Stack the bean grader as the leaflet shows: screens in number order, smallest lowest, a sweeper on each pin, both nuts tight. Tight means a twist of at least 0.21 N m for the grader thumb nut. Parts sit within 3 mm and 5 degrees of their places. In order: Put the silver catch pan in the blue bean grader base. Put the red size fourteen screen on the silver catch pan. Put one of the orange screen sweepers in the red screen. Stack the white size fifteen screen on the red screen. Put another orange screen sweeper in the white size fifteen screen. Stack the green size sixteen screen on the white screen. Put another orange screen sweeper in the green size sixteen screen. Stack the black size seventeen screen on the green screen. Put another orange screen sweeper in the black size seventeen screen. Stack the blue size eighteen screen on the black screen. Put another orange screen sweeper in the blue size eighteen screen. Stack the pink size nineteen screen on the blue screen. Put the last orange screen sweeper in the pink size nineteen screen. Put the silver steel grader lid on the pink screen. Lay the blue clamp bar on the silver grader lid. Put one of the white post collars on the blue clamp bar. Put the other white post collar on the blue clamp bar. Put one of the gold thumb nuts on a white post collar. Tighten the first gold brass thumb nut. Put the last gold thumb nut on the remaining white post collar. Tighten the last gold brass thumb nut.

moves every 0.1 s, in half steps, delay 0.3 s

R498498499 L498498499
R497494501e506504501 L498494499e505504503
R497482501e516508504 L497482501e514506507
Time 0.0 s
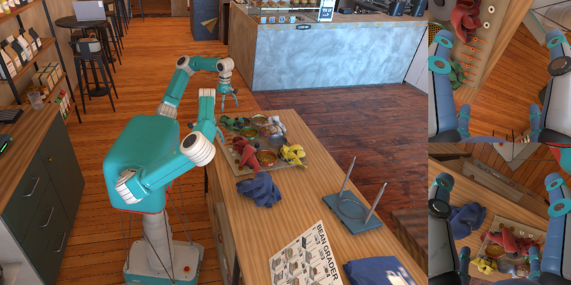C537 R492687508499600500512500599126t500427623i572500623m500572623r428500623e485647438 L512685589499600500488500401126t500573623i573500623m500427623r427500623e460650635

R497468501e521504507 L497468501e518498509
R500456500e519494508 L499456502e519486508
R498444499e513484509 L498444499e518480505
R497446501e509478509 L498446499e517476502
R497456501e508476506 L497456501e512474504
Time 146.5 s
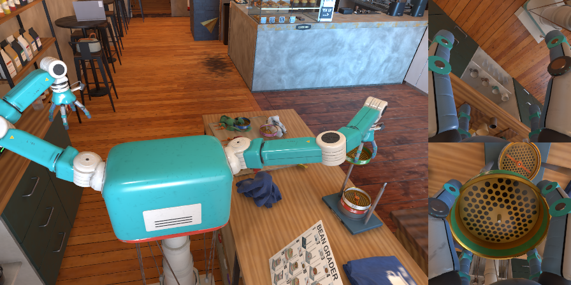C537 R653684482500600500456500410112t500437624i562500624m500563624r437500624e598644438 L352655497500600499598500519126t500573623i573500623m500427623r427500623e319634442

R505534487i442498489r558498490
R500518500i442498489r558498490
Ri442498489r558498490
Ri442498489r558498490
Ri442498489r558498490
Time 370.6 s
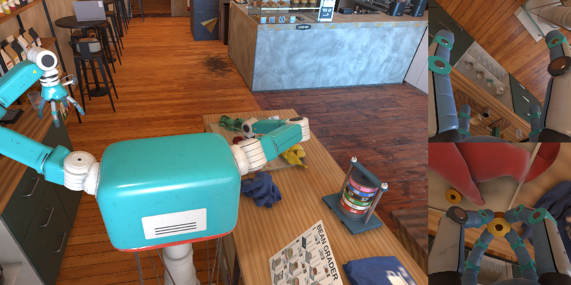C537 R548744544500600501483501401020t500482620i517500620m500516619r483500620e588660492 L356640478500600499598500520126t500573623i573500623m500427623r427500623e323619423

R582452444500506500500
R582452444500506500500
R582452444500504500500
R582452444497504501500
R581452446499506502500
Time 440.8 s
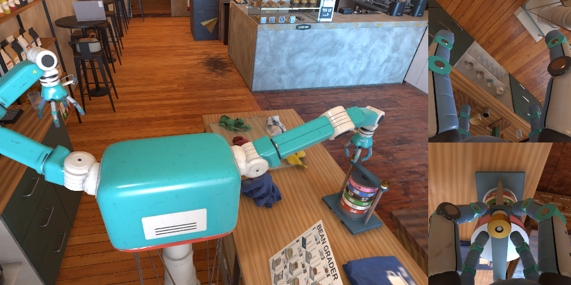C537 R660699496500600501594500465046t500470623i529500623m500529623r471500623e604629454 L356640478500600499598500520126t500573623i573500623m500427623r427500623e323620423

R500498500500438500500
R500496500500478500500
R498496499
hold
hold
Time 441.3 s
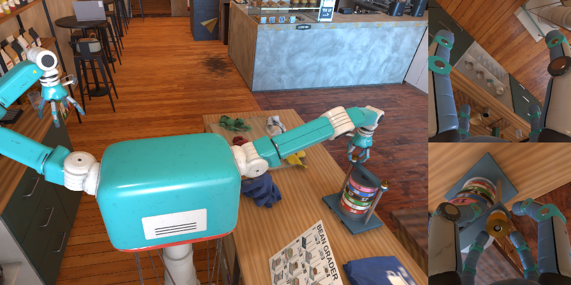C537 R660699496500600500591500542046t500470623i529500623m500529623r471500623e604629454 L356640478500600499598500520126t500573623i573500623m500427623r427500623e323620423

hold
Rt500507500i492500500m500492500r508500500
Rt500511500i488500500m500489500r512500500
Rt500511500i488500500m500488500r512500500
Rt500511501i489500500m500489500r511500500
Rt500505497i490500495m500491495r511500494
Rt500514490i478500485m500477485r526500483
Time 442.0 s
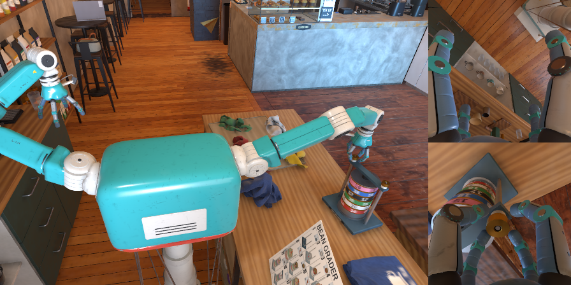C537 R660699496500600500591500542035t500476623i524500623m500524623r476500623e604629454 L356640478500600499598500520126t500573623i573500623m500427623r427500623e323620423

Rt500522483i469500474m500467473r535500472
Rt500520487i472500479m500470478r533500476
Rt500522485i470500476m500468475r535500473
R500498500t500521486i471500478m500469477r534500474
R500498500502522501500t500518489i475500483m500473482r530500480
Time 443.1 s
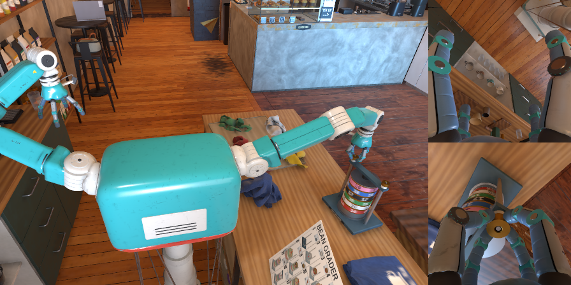C537 R660699496501600500600499502020t500483621i515500621m500517621r481500622e604629454 L356640478500600499598500520126t500573623i573500623m500427623r427500623e323620423

R497498501500602500500t500524483i467500472m500465471r538500469
R497498501499604502500t500525482i465500470m500464469r539500466
R496498503499604502500
R496498503500602500500r539500467
R496496503500602500500
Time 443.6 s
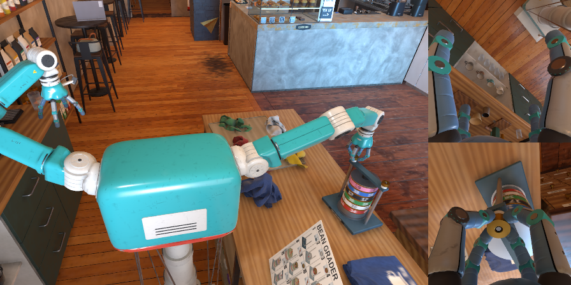C537 R661699496501600500558500418020t500483621i515500621m500517621r482500622e604629454 L356640478500600499598500520126t500573623i573500623m500427623r427500623e323620423

R495496504502604501500
R495498504502604501500
R495496504500602500500
R497496505499602502500
R497496505499604502500
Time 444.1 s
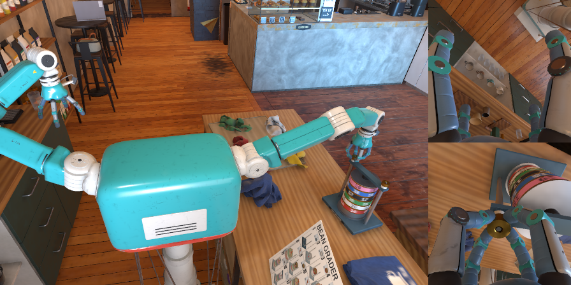C537 R661699495500600500464500407020t500483620i515500621m500517621r482500622e603629454 L356639478500600499598500520126t500573623i573500623m500427623r427500623e323620423

R497496505500604500500
R497496505500602500500
R499496506500602500500
R499496506500604500500
R499496506500604500500
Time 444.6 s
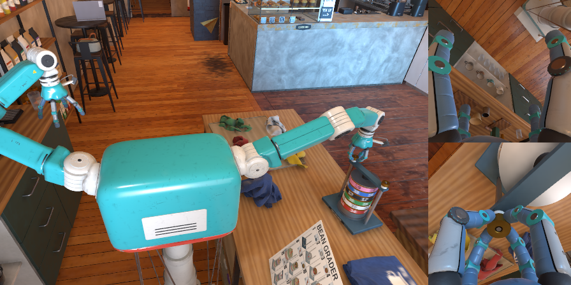C537 R660700495500600500402500479020t500483621i515500621m500517621r482500622e603629454 L356639478500600499598500520126t500573623i573500623m500427623r427500623e323620423

R499496506500602500500
R502496505500602500500
R502496505500604500500
R502496505500604500500
R502496505500582500500
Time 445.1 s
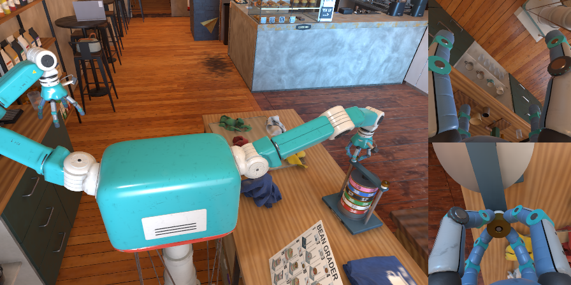C537 R660700495500600500427500569020t500483621i515500621m500517621r482500622e603629454 L356640478500600499598500520126t500573623i573500623m500427623r427500623e323620423

R503496504500540500500
hold
hold
hold
Rt500514492i480500488m500479487r523500487
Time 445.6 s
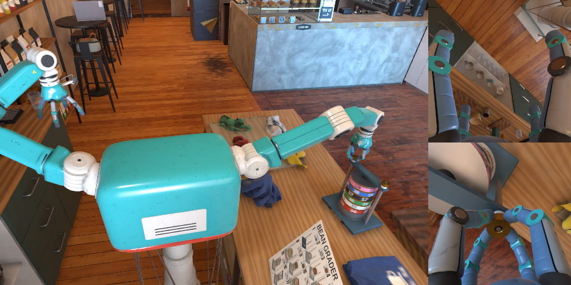C537 R660700495500600500493500600020t500483621i515500621m500516621r482500622e603629454 L356640478500600499598500520126t500573623i573500623m500427623r427500623e323620423

R501494503t500499500i499500500m500499500r501500500
Rt500499500i501500500m500501500r499500500
R501494503t500498500i502500500m500502500r498500500
R502494501t500498499i502500499m500503499r497500499
R500494500t500492500i509500500m500510500r491500500
R500494500t500481501i521500501m500519502r483500501
R501492498t500474502i527500501m500526502r476500501
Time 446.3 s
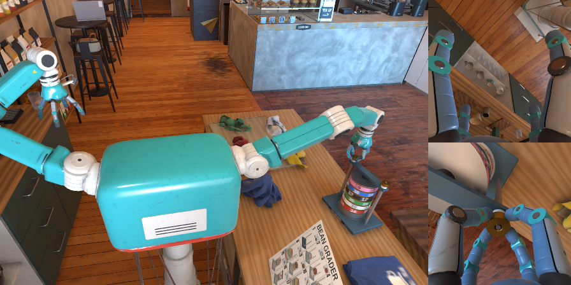C537 R660699496500600500494500600025t500479622i519500622m500518622r480500623e603629454 L356640478500600499598500520126t500573623i573500623m500427623r427500623e323620423

R501478498t500472501i529500500m500529501r472500500
R497458496t500475500i528500500m500529500r471500500
R485434490t500476500i528500500m500529500r471500500
R470420484500498500500
R451434477500486500500r490500499
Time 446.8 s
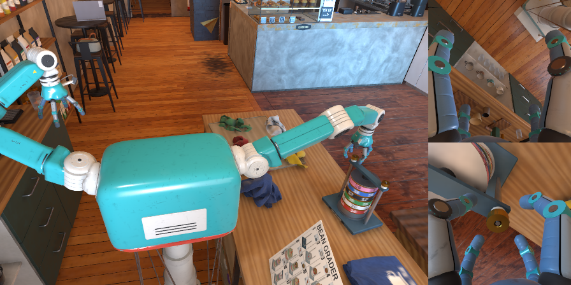C537 R660697496500600500494500600078t500452623i544500623m500543624r456500624e603628454 L356640478500600499598500520126t500573623i573500623m500427623r427500623e323620423

R437458469500472500500t500497499m500503499
R425472462500468500500t500499500
R420476460500470500500
R435482465500478500500
R456488477499486502500
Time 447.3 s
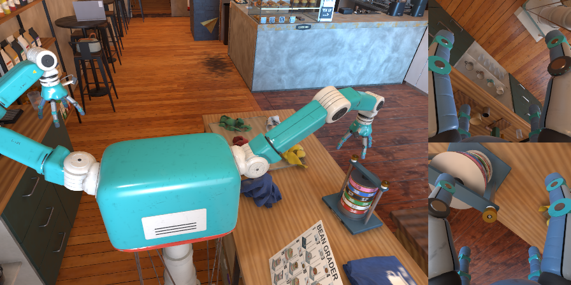C537 R650681492501600500484500599126t500428623i573500623m500572623r428500623e592608452 L356640478500600499598500520126t500573623i573500623m500427623r427500623e323620423

R481494490
R495498497499498502500
hold
hold
hold
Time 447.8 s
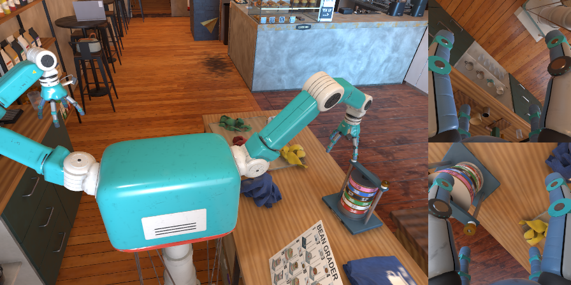C537 R635677484501600500466500594126t500427623i573500623m500573623r427500623e581595445 L356640478500600499598500520126t500573623i573500623m500427623r427500623e323620423

hold
R502498501
R502498501
hold
hold
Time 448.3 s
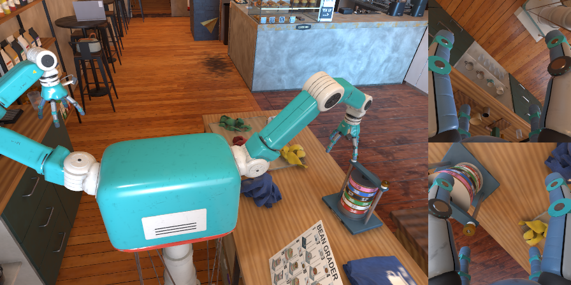C537 R635677484500600500466500594126t500427623i573500623m500573623r427500623e581595445 L356640478500600499598500520126t500573623i573500623m500427623r427500623e323620423

hold
hold
hold
hold
hold
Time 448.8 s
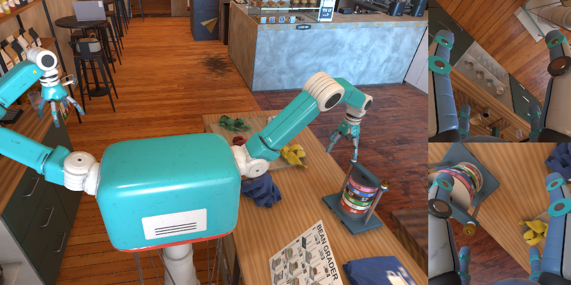C537 R635677485500600500466500594126t500427623i573500623m500573623r427500623e581595445 L356640478500600499598500520126t500573623i573500623m500427623r427500623e323620423

hold
hold
hold
hold
hold
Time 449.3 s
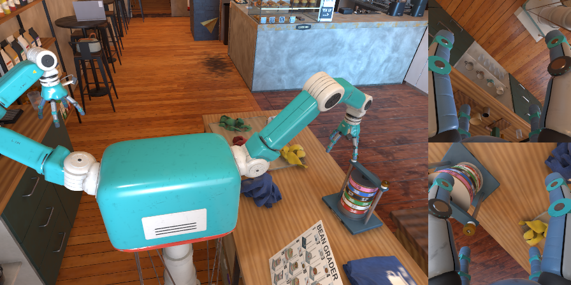C537 R635677485500600500466500594126t500427623i573500623m500573623r427500623e581595445 L356640478500600499598500520126t500573623i573500623m500427623r427500623e323620423

done
